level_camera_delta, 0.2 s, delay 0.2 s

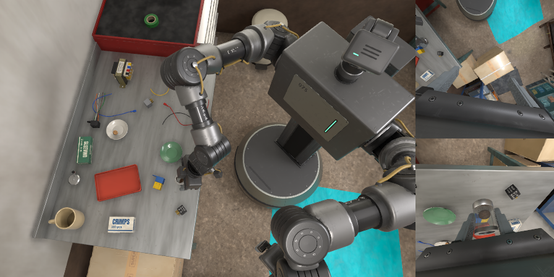R -111 1049 214, -40 91 -14, 15 -9 -99, 43. L 149 745 -55, 0 100 0, 64 0 -77, 110. Base. Camera 1135, -2 94 34, 100 2 0

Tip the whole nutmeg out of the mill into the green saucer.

R492497540495510466490 L500500500
